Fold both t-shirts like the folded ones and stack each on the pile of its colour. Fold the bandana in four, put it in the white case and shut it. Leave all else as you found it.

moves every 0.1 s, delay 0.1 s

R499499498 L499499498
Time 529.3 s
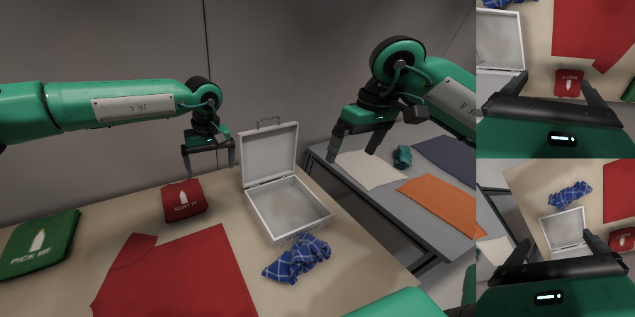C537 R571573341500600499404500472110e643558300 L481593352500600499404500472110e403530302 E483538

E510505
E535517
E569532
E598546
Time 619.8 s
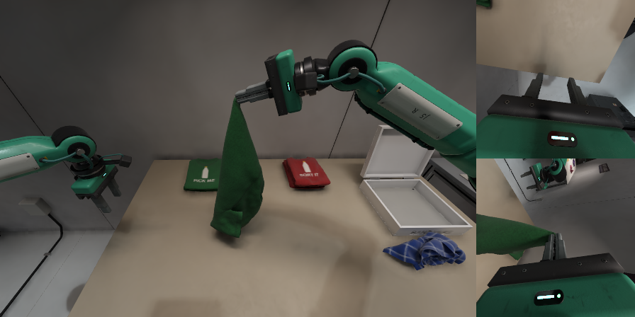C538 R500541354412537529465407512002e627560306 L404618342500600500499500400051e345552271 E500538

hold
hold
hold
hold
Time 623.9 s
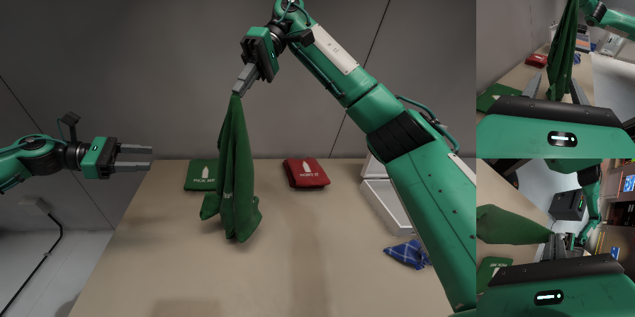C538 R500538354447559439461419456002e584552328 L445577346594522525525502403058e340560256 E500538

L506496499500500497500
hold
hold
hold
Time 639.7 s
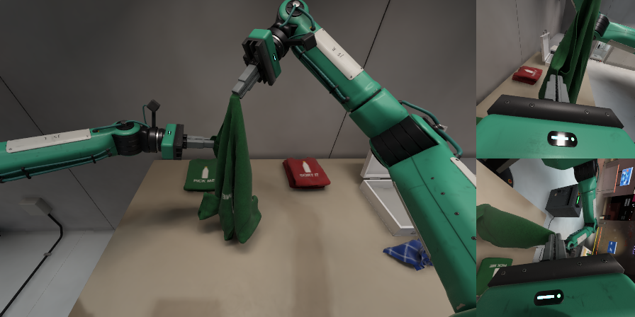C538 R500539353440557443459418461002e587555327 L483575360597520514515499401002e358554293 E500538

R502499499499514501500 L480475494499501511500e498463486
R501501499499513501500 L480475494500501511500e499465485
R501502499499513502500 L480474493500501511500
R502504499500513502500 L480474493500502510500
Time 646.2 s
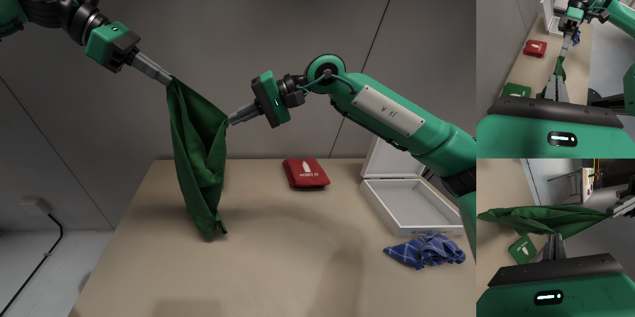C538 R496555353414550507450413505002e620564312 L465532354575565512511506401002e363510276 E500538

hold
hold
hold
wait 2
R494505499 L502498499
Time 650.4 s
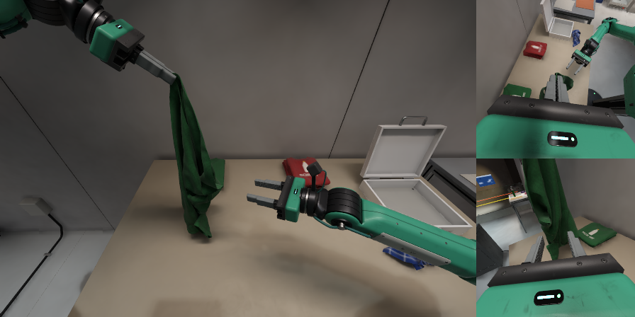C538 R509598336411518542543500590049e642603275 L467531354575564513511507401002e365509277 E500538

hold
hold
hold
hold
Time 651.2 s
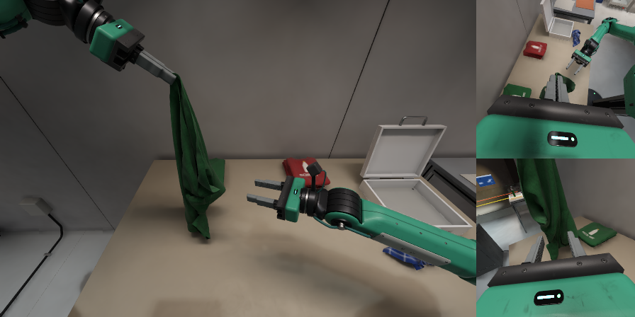C538 R509598336411518542543500590049e642604275 L467531354575564513511507401002e365509277 E500538

hold
hold
hold
hold
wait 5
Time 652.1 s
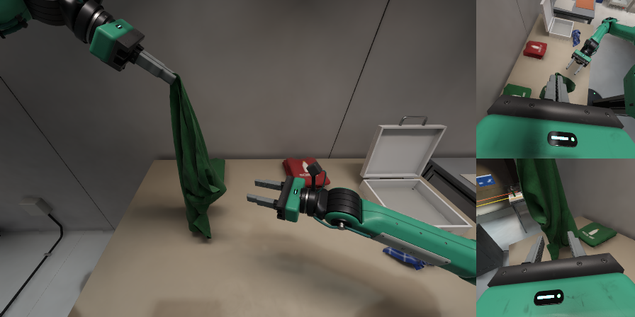C538 R509598336411518542543500590049e642603275 L467531354575564513511507401002e365509277 E500538

hold
hold
hold
hold
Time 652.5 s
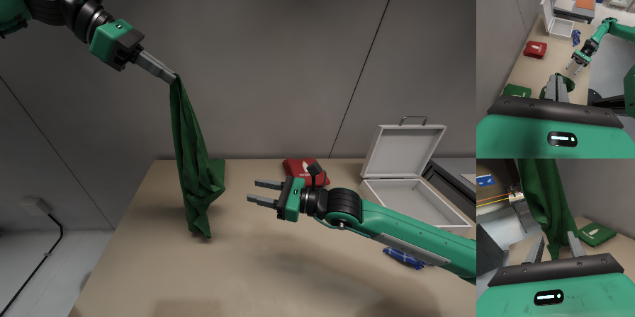C538 R509598336411518542543500590049e642603275 L467531354575564513511507401002e365509277 E500538

hold
hold
hold
hold
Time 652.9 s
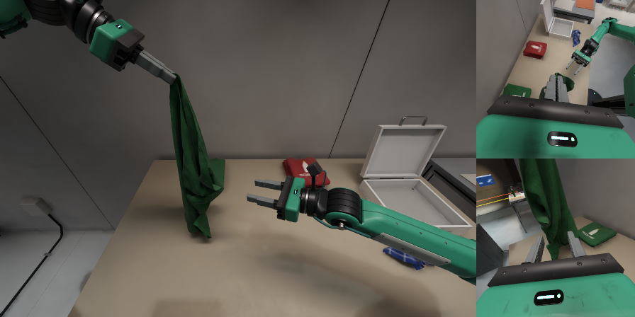C538 R509598336411518542543500590049e642603275 L467531354575564513511507401002e365509277 E500538

hold
hold
hold
hold
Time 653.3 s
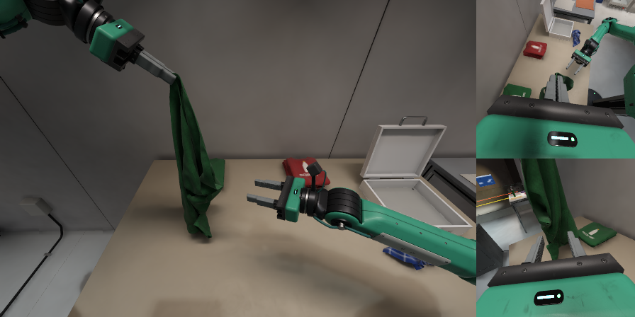C538 R509598336411518542543500590049e642603275 L467531354575564513511507401002e365509277 E500538

hold
hold
hold
hold
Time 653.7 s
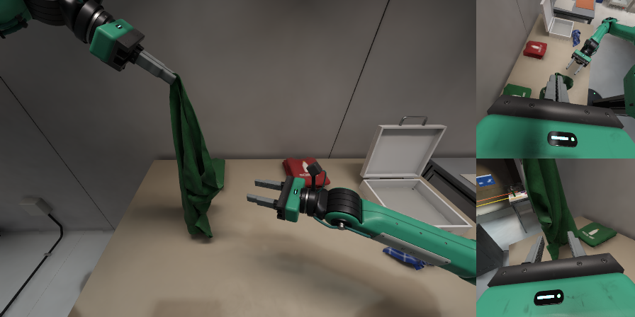C538 R509598336411518542543500590049e642603275 L467531354575564513511507401002e365509277 E500538

hold
hold
hold
R500499499503498499500e503488505
R499499500506495498500
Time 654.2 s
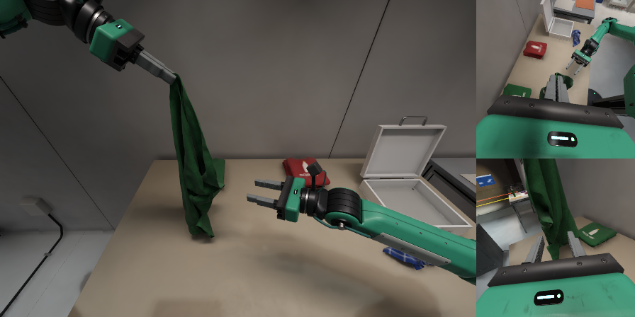C538 R509598336411518542543500590049e642603275 L467531354575564513511507401002e365509277 E500538

R499499501510491497500
R499500502513490496500e506456517
R500499503513491497500e503468513
R499500503511492497500
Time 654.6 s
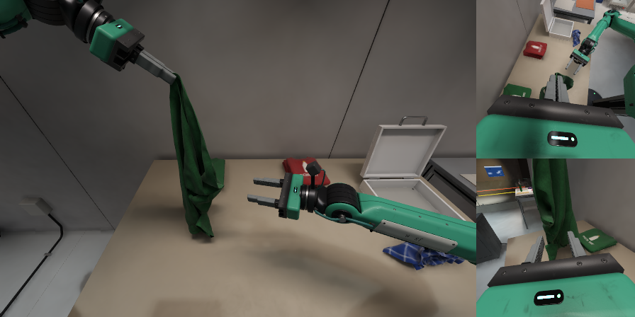C538 R509599337408517534532486594049e644590279 L467531354575564513511507401002e365509277 E500538

R498500502510493497500
R497499501512491498500
R497499501514490498497
R497500502516490498500
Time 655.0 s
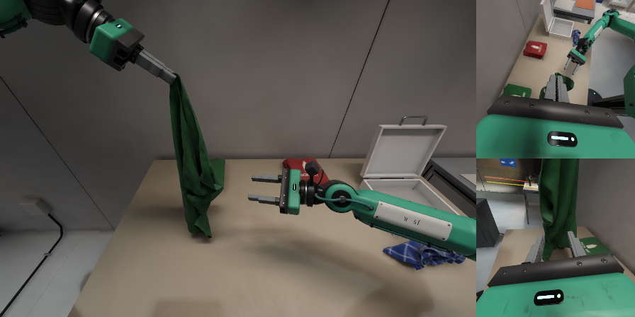C538 R509599339405515525520469593049e643594280 L467531354575564513511507401002e365509277 E500538

R496500502516490499500
R496500502516489499500
R496500502516490499500
R496500502516490499500
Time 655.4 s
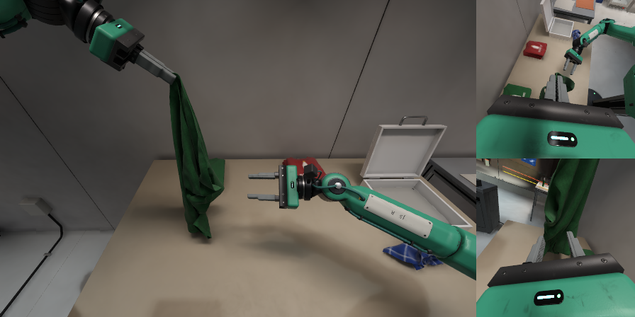C538 R507599340402513513505449586046e637606280 L467531354575564513511507401002e365509277 E500538

R495500501516490500500
R494500501516490500500
R494501502516490500500
R493500502515490501500
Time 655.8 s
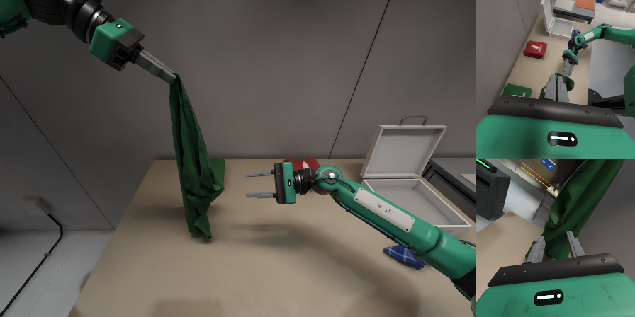C538 R505599341401512502493430571046e631613283 L467531354575564513511507401002e365509277 E500538

R492500501515490502500
R489500501516490503500
R486500501515491503497
R480500500511493503497
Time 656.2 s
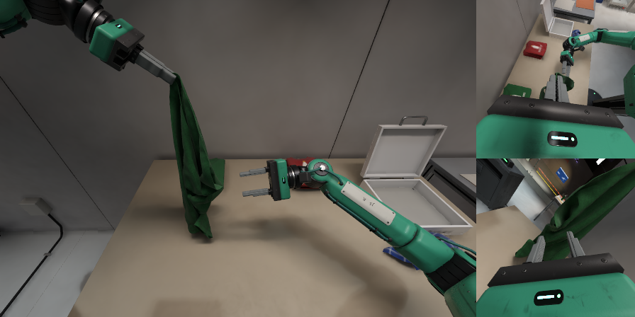C538 R502599342401510489486415551046e622618287 L467531354575564513511507401002e365509277 E500538

R476500498506496502500
R475500496503498501500e483502512
R478500496
R484500496
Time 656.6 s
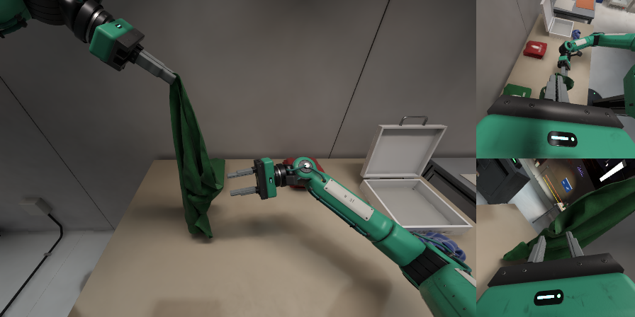C538 R492600342402508483485410540043e614621293 L467531354575564513511507401002e365509277 E500538

R489499496
R495499497
hold
hold
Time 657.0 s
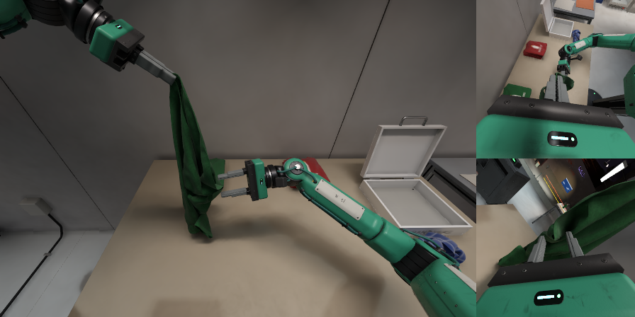C538 R487600341402509483485410540043e611621295 L467531354575564513511507401002e365509277 E500538

hold
hold
R500499499500500500497
R498500497
R496500494500500500488
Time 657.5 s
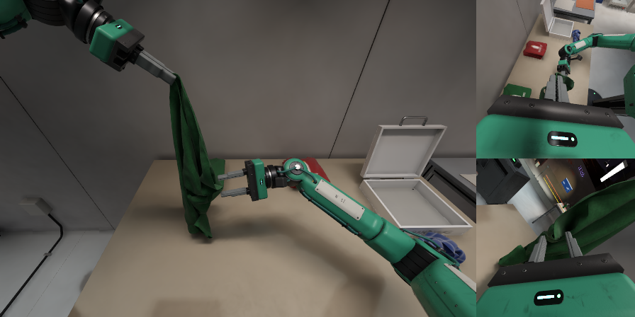C538 R487600341402509483485410540040e611621295 L467531354575564513511507401002e365509277 E500538

hold
hold
hold
R501499499500500500486
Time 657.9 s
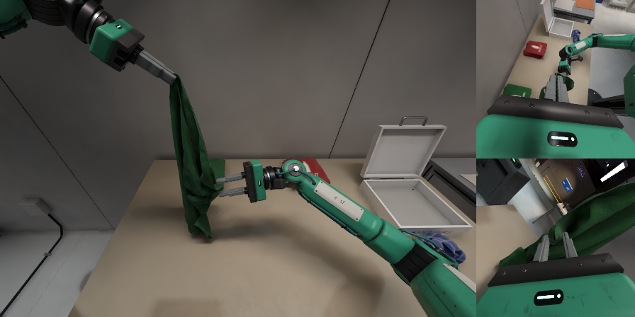C538 R486600340402509483485410540028e611622295 L467531354575564513511507401002e365509277 E500538

hold
hold
hold
R500499499500500500493
R500499499500500500493
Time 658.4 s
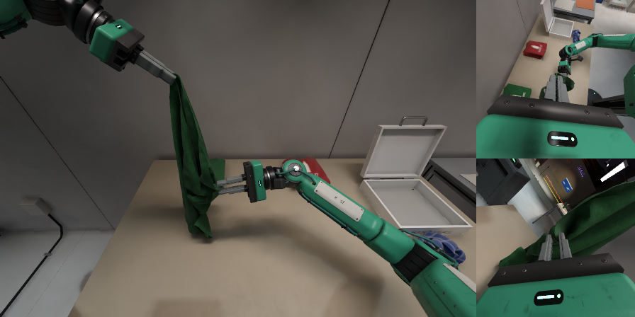C538 R486600340402509483485410540014e611622295 L467531354575564513511507401002e365509277 E500538

R501499499500500500495
R501499499
hold
hold
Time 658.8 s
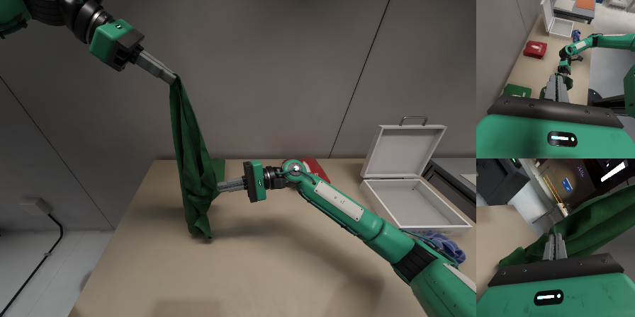C538 R486600340402509483485410540002e611621295 L467531354575564513511507401002e365509277 E500538

hold
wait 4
R501499499500501500500
R506496500498502498500 L501500498
R512493501496503496500 L500501498
